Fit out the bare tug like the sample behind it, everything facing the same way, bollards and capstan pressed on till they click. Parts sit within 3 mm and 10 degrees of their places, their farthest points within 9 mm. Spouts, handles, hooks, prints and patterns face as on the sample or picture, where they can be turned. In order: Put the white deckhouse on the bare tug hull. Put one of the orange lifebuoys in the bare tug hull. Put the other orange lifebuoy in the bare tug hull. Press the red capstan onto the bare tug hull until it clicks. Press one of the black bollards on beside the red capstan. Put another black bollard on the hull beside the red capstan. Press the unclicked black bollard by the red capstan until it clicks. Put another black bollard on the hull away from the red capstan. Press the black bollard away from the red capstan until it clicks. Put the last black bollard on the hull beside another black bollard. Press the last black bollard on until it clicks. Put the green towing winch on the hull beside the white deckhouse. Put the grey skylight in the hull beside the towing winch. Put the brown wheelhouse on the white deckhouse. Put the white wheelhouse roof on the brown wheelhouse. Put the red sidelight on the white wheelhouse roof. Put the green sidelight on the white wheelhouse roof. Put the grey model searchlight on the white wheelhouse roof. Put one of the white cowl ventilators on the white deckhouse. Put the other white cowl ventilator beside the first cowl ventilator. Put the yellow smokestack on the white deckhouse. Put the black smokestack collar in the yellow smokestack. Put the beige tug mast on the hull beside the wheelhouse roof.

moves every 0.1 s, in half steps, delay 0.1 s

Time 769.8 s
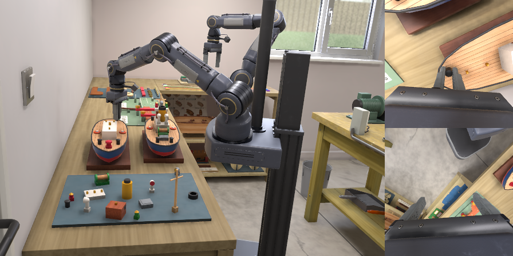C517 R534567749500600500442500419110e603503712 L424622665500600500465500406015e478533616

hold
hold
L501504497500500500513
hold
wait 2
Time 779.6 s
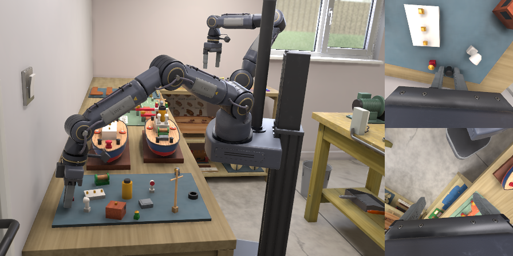C517 R534567748500600500442500419110e603503712 L417641497484599494535500406016e485546537

hold
hold
L502480499
L501460504
L493438525
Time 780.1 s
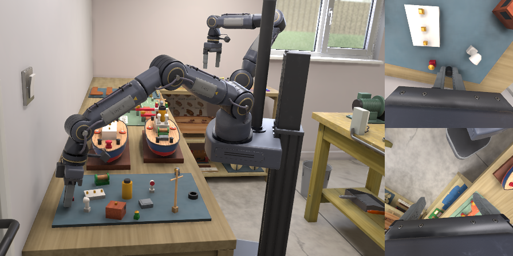C517 R534567748500600500442500419110e603503712 L417639497484599494535500406015e486544537

L486430550500502500500
L478434576500506500500
L474446592500510500500
L473458601500512500500
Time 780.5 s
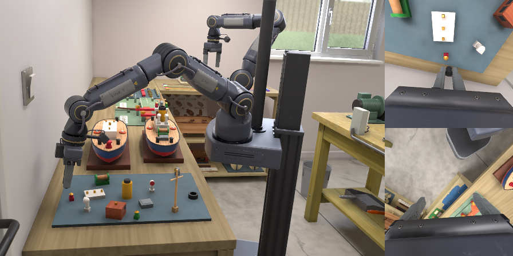C517 R534567748500600500442500419110e603503712 L413627509484598494533500406015e486534545

L471464608500512500500
L475472608500512500500
L476476610502514499500
L479478609502516499500
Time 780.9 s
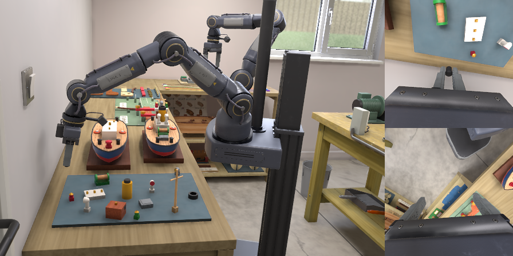C517 R534567748500600500442500419110e603503712 L408621528483598495526500403015e485528552

L480482611500516500500
L482486612500516500500
L483488614500516500500
L487488613500516500500e492492536
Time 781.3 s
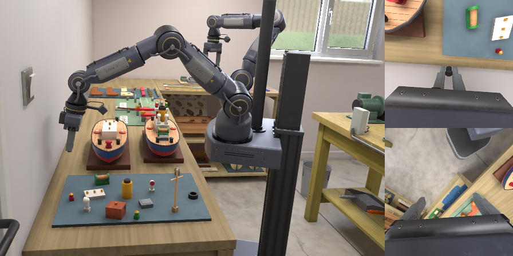C517 R534567748500600500442500419110e603503712 L404617550483599497515500401015e484524561

L491488612500516500500e492494536
L493490613503516501500e492494542
L493490613503516501500e490496547
L496492614500516500500e490498547
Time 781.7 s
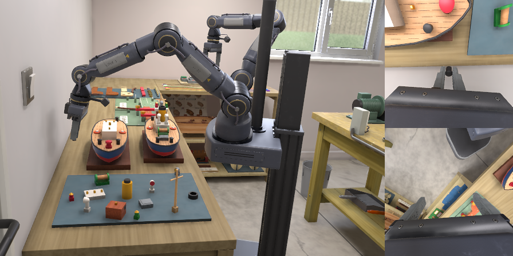C517 R534567748500600500442500419110e603504712 L401615576483598500502500400015e482522572

L498492616500516500500
L501494613500516500500
L504492614500518500500
L505494611500516500500
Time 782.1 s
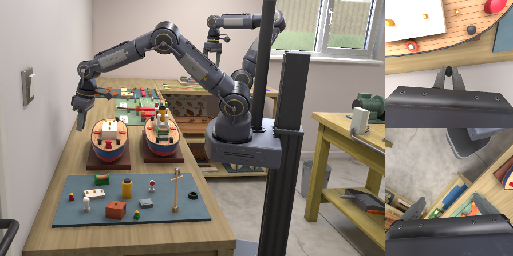C517 R534567748500600500442500419110e603503712 L401614597483599501492500400015e480522579

L507494611501516502500
L512496612501516502500
L513494611502514499500
L516494612502514499500
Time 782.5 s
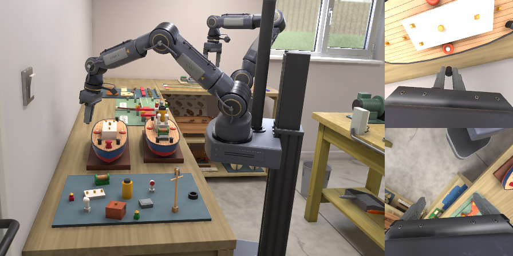C517 R534567749500600500442500419110e603503712 L403613624483598503479500402015e479524593

L517496610500514500500
L520498611500514500500
L521500607500512500500
L522506598501510502500
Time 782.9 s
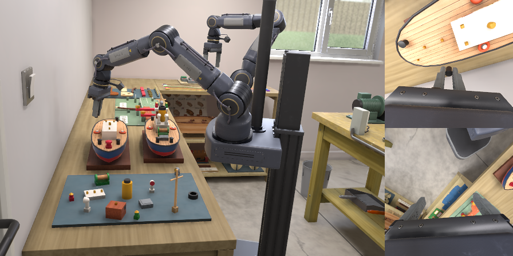C517 R534567749500600500442500419110e603503712 L407612647484599505469500405015e478527606

L520512584501508502500
L515518554
L510522532
L504514511
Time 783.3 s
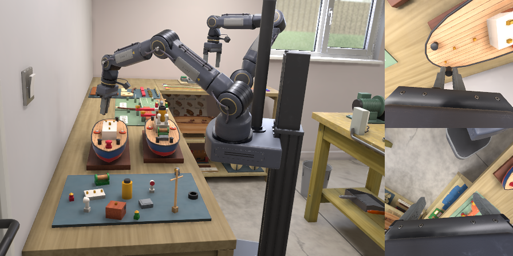C517 R534567749500600500442500419110e603503712 L410615661484598506465500406015e478531613

hold
hold
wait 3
L500498494
hold
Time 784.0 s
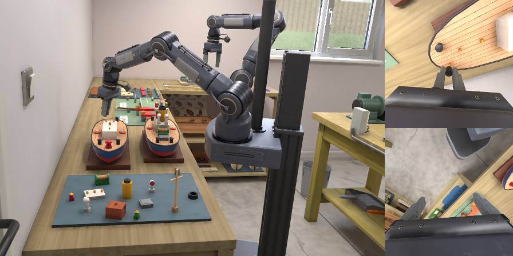C517 R534567749500600500442500419110e603503712 L410617663483598506465500406015e478532614

hold
hold
L503506497
L503514497
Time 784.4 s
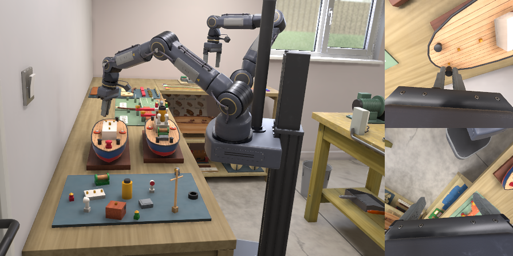C517 R534567749500600500442500419110e603503712 L410617663483598506465500406015e478532614

L501518497
L501516497
L501512497
L501512497
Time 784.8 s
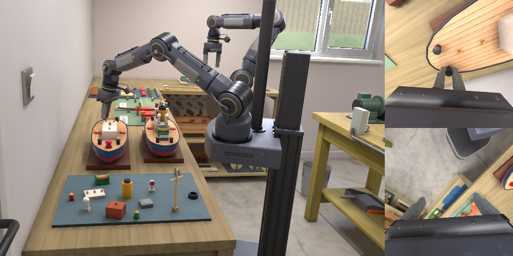C517 R534567749500600500442500419110e603503712 L410621663483598506465500406015e477533614

L501510497
L501508497
hold
hold
L501502497500500500513
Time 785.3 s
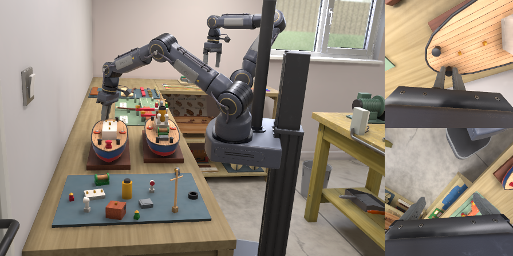C517 R534567749500600500442500419110e603503712 L410622663483598506465500406015e477534615

hold
hold
hold
hold
hold
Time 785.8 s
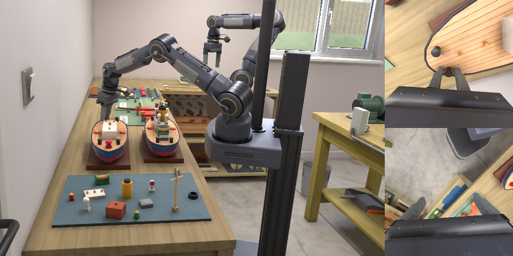C517 R534567749500600500442500419110e603503712 L410623663483598506465500406028e477534615

L504490499
L504476499
L502470499
L497476499
L497486499
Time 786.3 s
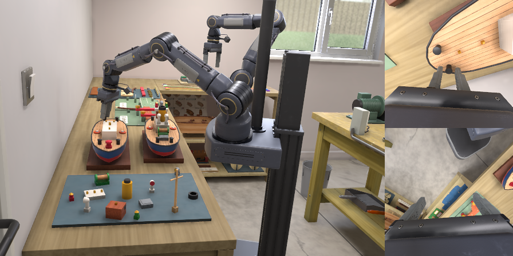C517 R534567749500600500442500419110e603503712 L410619663483598506465500406028e478532614

hold
hold
L501498497500500500472
hold
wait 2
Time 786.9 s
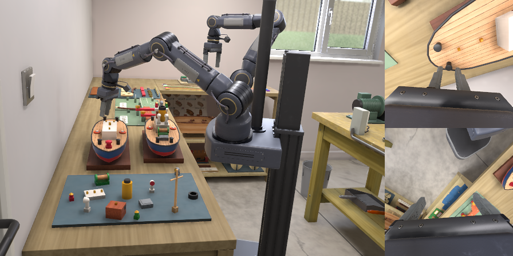C517 R534567749500600500442500419110e603503712 L410618663484598506465500406028e478532614

hold
hold
hold
hold
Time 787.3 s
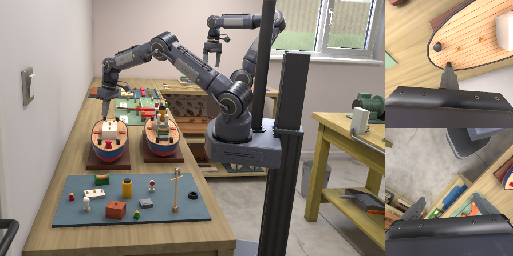C517 R534567749500600500442500419110e603503712 L410618663484598506465500406000e478532614

L502502499502500499500
L502506499
L502514499
L501520497
L501530497
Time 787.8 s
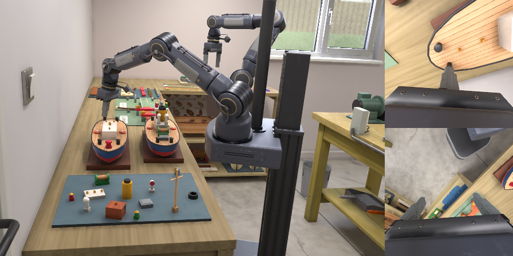C517 R534567749500600500442499419110e603503712 L410619663483598507465501406000e477533614

L501538497
L501546497
L501552496
L501554496
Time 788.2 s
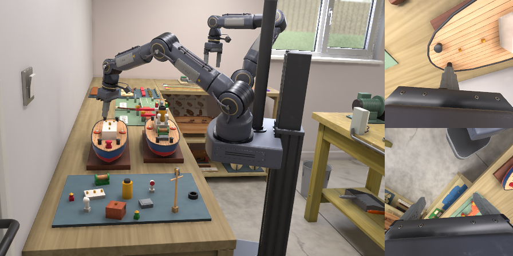C517 R535567748499600500442499419110e603503712 L410619663482598507465501406000e477533614

L496502499500500500510
L496502499500500500505
hold
L503504497500500500500
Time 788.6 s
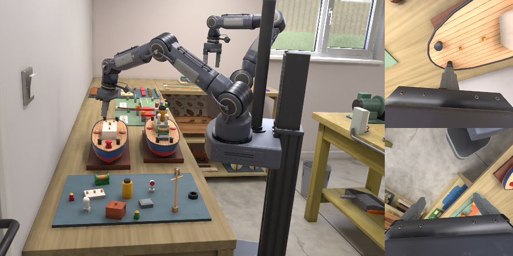C517 R534567749500600500442500419110e603504712 L409618664483598507465501406007e477533614

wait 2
L504502499
L504500499
L503498497
L503484497
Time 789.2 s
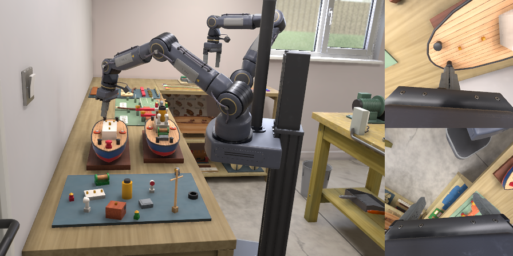C517 R534567749500600500442500419110e603503712 L409618663483598507465501406000e477533614

L503464497500500500540
L506444477500502500540
L513440446500506500540
L520454414499510498540
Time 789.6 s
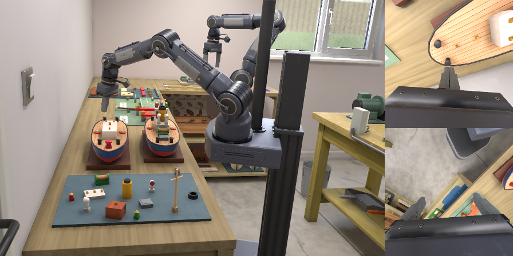C517 R534567749500600500442499419110e603503712 L410610659483598507464500407000e480527610

L522472397499514496540
L523488390498518494540
L524494388499520496531
L524498390499520496500
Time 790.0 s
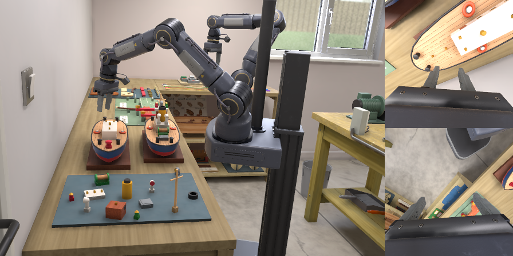C517 R534567749500600500442500419110e603503712 L414606640486599508455501411050e483519598

L526500387496520495500
L524502390496522495500
L524502388496524495500
L524502388496524495500
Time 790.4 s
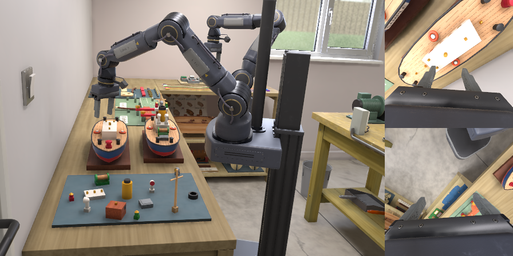C517 R534567749500600500442499419110e603503712 L418606617490599508441501419060e487515582

L526502387494524495500
L526504389494524495500
L525506392494522495500
R502500499 L524508390494522495500
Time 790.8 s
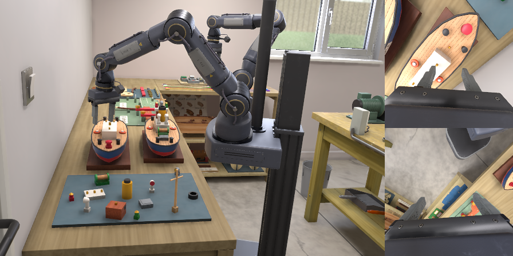C517 R534567748500600500442500419110e603503712 L423607592495600506427500431060e493512568

L524510388495522497500
L524512388497522497500
L523516392497522497500
L523522392495522497500
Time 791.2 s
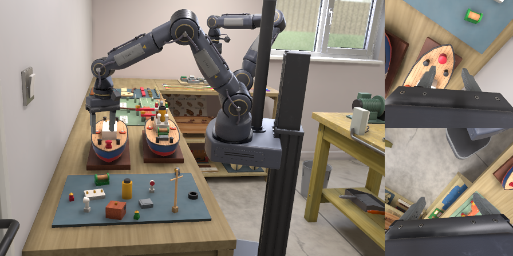C517 R534567748500600500442500419110e603503712 L428610569498600504417501444060e496513558

L524528394495520497500
L524538396495516497500
L522550403496514499500
L519560419497512499500
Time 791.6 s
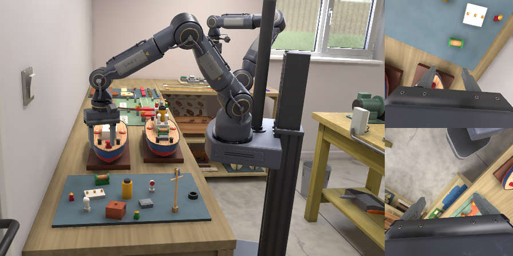C517 R534567748500600500442500419110e603503712 L431616550500600501412500453060e497515553

L515564439497508499500
L510556464
L507546481
L503526495
